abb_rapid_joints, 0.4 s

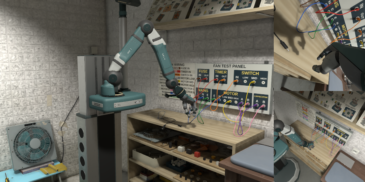R joints -57 29 131 -21 -29, 325 398 102, 31 -6 -95, 18 98 0, 13, tips 15 27 124, 15 67 126, 6 43 74. Torso joints 660. Base. Camera 1239 -816 457, -76 64 -14, 65 76 -1
MoveAbsJ [-56.8,28.6,131.1,-20.7,-29.0], vmax, fine, tool0;
g_MoveTo 13.0;
Set_thumb [15.3,27.0,124.3];
Set_index [15.5,66.6,125.8];
Set_middle [6.4,43.5,74.2];
Set_torso [660.2];
Set_base [0.0,0.0,0.0];

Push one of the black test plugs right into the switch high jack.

MoveAbsJ [-56.7,28.7,131.0,-20.6,-29.0], vmax, fine, tool0;
g_MoveTo 12.8;
Set_thumb [15.2,27.2,124.3];
Set_index [15.3,66.8,125.4];
Set_middle [6.3,43.5,74.0];
Set_base [-83.5,0.1,-0.1];
